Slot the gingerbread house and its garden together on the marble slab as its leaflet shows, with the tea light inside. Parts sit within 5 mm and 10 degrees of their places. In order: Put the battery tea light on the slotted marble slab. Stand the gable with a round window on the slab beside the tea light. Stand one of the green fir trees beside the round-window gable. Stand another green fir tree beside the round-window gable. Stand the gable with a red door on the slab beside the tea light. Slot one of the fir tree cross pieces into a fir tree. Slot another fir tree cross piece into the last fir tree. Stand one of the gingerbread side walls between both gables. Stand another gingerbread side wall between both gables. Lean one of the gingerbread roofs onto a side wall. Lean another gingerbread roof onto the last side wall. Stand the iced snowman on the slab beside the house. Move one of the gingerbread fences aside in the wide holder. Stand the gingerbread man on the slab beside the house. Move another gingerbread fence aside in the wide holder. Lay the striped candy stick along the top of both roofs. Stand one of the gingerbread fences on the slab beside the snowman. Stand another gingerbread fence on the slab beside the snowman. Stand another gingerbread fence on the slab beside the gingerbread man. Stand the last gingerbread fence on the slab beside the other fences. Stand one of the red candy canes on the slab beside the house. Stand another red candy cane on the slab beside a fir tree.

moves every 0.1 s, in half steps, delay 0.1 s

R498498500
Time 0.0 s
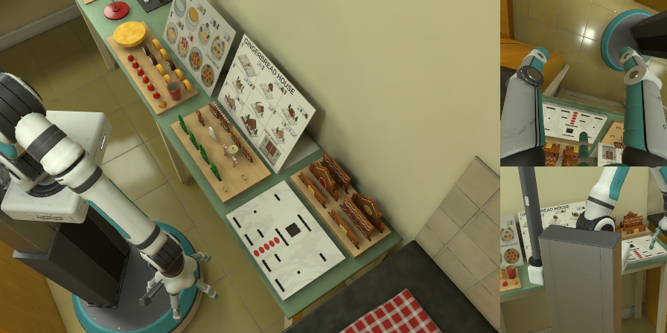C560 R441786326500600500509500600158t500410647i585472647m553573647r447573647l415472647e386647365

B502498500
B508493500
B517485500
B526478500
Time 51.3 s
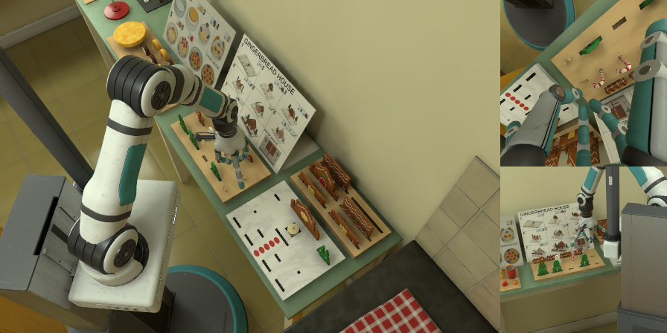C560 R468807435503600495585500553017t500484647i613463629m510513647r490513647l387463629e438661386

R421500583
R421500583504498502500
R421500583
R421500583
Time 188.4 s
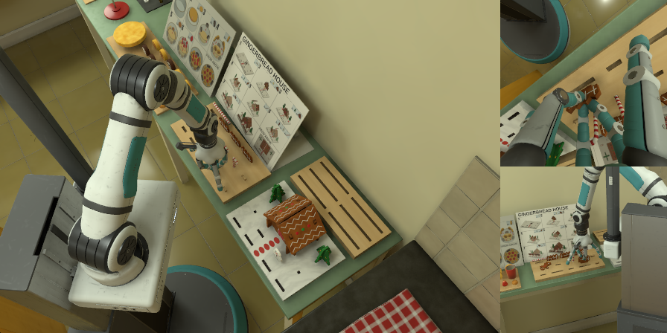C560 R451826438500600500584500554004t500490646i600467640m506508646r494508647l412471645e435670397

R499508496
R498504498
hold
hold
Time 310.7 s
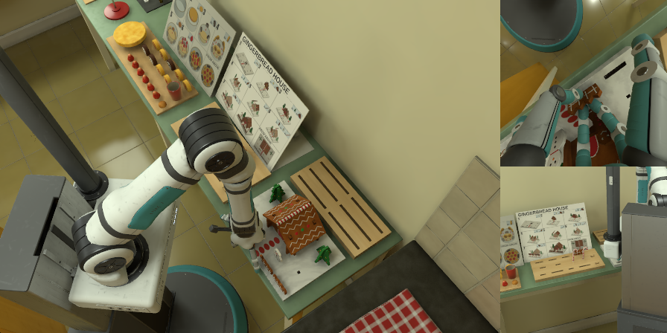C560 R480833374498598518584492553015t500485646i603467637m509513647r491512647l396467636e472669359

Ri505498495
R496490498l497499498
R496482498i501500499l498499498
R498470500i502499498l498500499
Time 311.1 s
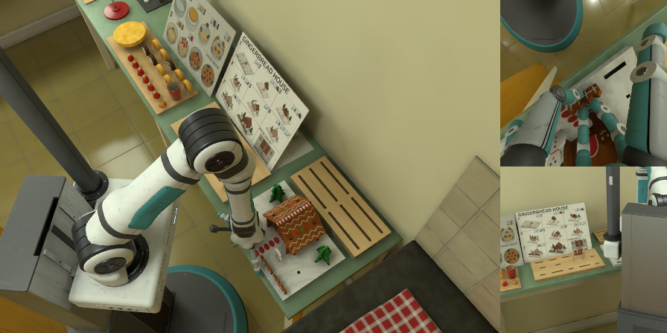C560 R480832374498598518584492553015t500485646i610464632m509513647r491512646l389464630e472669359

R498460504t500499500l499500499
R497456510498500498500i504499496
R496458516
R497458524498500500500
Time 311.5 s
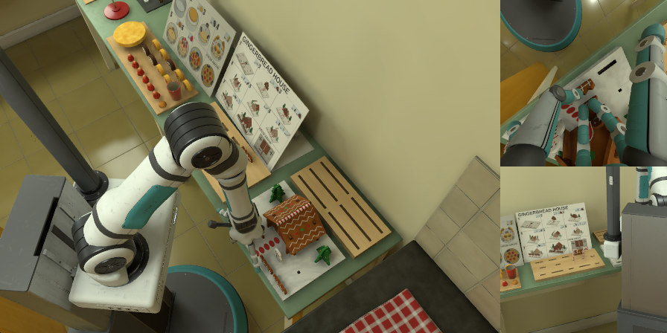C560 R480824375499599517584491553015t500484646i610464632m509513647r491512646l389464631e466662358

R497460528496500500500l498499498
R498462534
R497466540496502500500
R498470546496502500500l496499496
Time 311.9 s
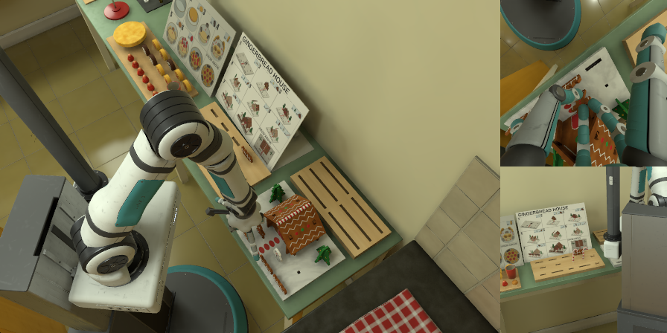C560 R480816381500599515584492553015t500484646i611464631m509513647r491512646l391464633e457656359

R498474552494500499500
R499480558494500499500
R498486566494500497500
R498496578492500497500
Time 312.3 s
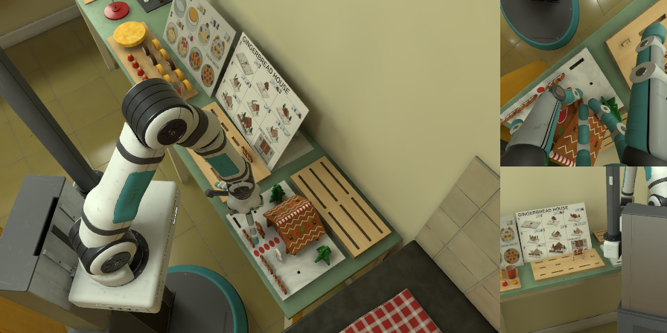C560 R480811393501599511584494553015t500484646i611464631m509513647r491512646l390464632e451653364

R497504592490502497500
R497510602490502497500
R497510606490500497500
R497512606490500497500
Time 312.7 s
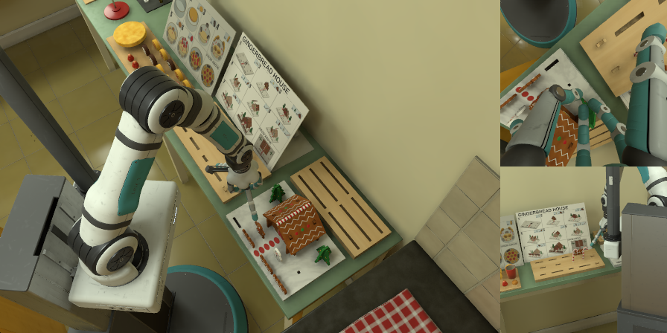C560 R480812412503600504584495553015t500484646i611464631m509513647r491512646l390464632e447658376

R497512606490502497500
R497512606490502497500
R499512607490500497500
R498520597490500497500
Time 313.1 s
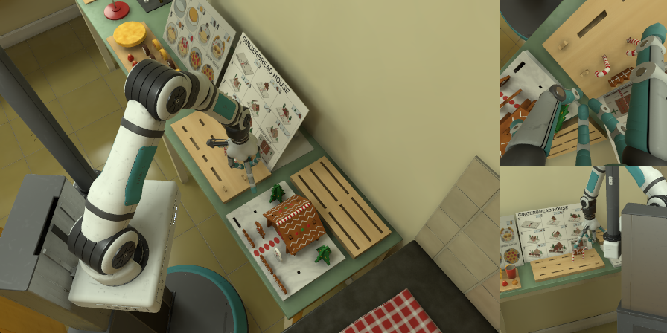C560 R480814435505600495585498553015t500484646i611464631m509513647r491512646l390464632e445667389

R498530582492500497500
R499540558494500497500
R498542534
R498532514
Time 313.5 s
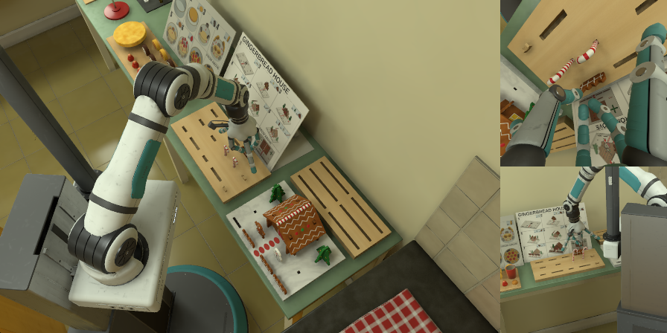C560 R480821453507599488585500553015t500484646i611464631m509513647r491512646l390464632e444681401

R500516504
R498506500
hold
R498500498
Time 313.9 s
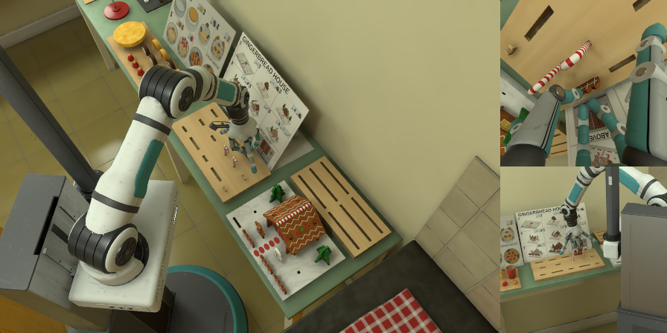C560 R480826455508599488585500553015t500484646i611464631m509513647r491512646l390464632e444686403

hold
hold
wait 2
R498504498
R498512498
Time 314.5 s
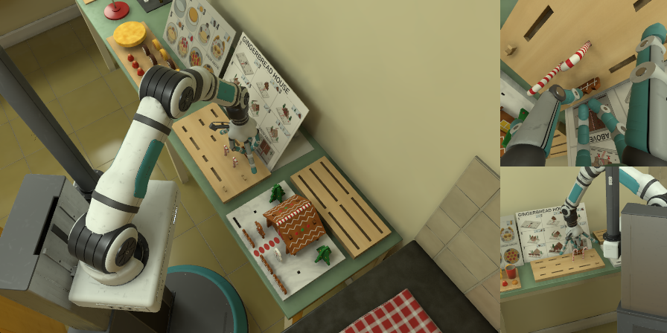C560 R479826455508599489585500553015t500484646i611464631m509513647r491512646l390464632e444686403

R498522498
R498524498500498502500t500501500i502499498m499499499r501500500l497499497
R498520498t500503499m498497498r501499499
R500512498500500500500t500501500m500499499r501500500
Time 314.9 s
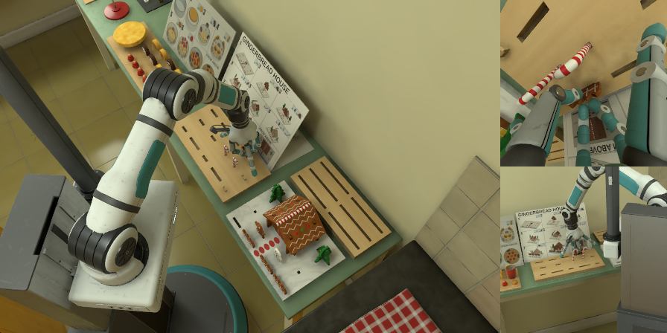C560 R479831455507599488584501554014t500485646i611464631m509512647r491512646l390464632e445689404

Rt500502499m499498499r501499499
R498500498t500504497i499500500m498497498r502497498l499500499
Rt500500501i502499498m500500501r500500501l497499497
Rt500502501m498498501r501498501
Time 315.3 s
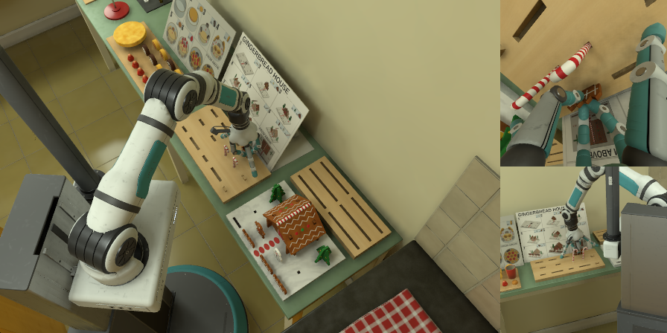C560 R480832455507599488584500554009t500488644i609464632m507510645r492511645l391465633e445691405

Rt500496502
Rm497497500r503496500
Rm497496500r503496500
Rt500499500m496496501r504496500
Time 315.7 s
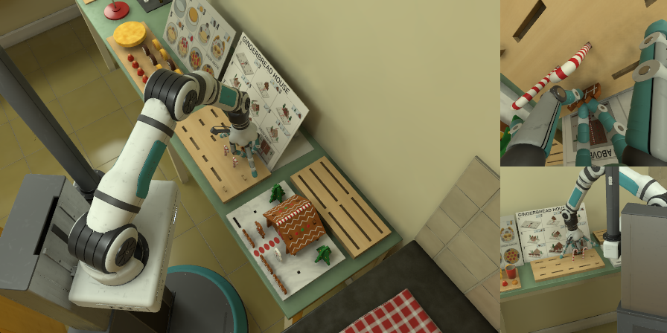C560 R479832455507599488584500554009t500485647i613463629m507508647r493509647l390464632e445691405

Rm495495502r505495502
Rt500503499m495495500r505495501
Rt500508497i498501502m494494494r506494494l499499499
Rt500512494i495502505m492491489r508491489l502501502
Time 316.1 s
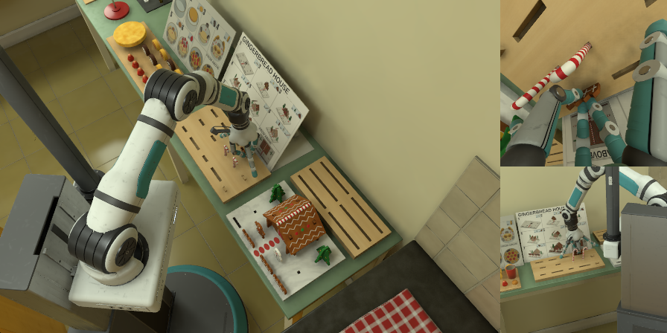C560 R479832455507599488584500554006t500485647i613463629m506505651r493506651l390464632e445691405

Rt500513493i493502506m491490489r509491489l505502505
R498490498i493502506m491490491l507502506
R498480498i494502505l507502505
R498462498t500510495i494502505m491489492l506502504
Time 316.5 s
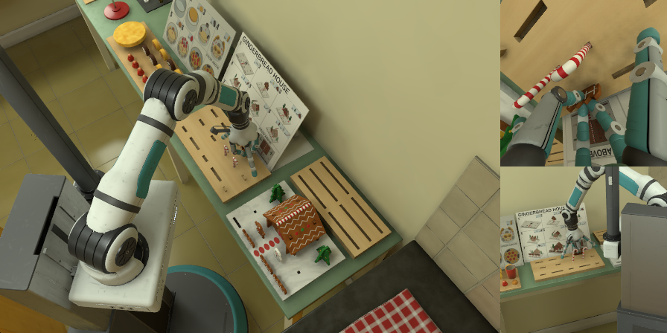C560 R479831455507599488584500554003t500488645i605466636m506506648r494506647l396466637e445689404

R498446498l504501503
R498428498r509489492l506502504
R497418494
R496418481i499501501r510489492l502501501
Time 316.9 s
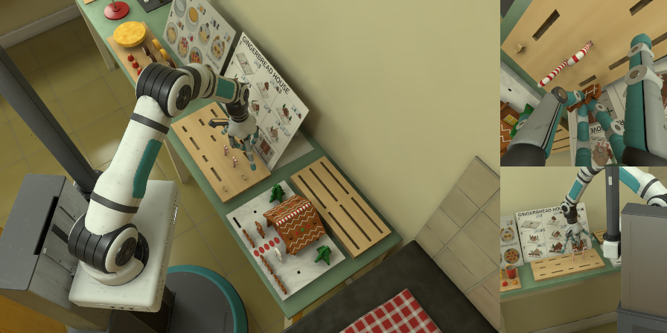C560 R479819455507599489584500554004t500488646i601467639m506506648r494507647l402468641e444683402

R495428461r510489491l501500501
R492452437l502500501
R488478416l501500501
R486506404i499500500l499500499
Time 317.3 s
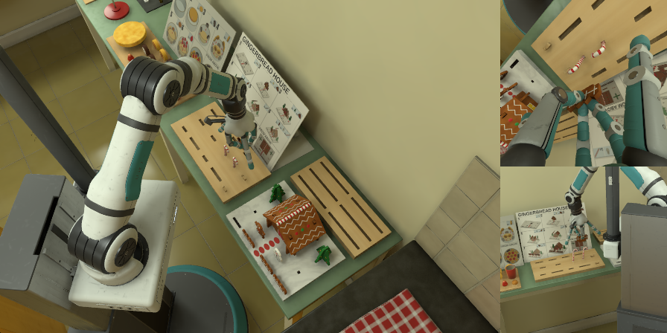C560 R478807445507599489584500554003t500488646i600468640m506506648r494507647l405469643e441669393

R484526397
R485536393r510489491l497499498
R485538393i496501502m491489492
R485538393i494502503
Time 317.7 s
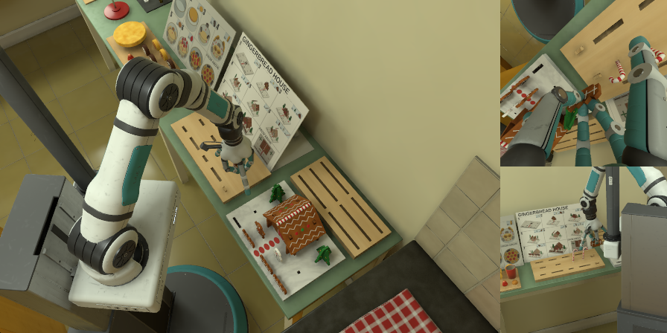C560 R475812423507599489584500554003t500488646i599468640m506506648r494507647l404469643e442663387

R483540393
R482538397t500509495i495502503m490490492r511489490
R486536404i495501502
R488532420
